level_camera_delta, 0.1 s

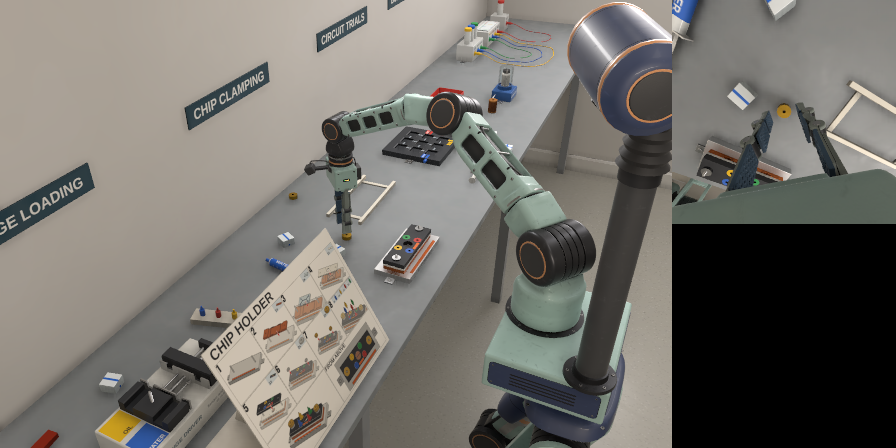R -16 950 1472, 1 100 -1, -28 1 96, 44. Base. Camera 1011, -2 55 84, 100 4 0

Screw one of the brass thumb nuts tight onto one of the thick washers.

R500499499500500500500 B500500500
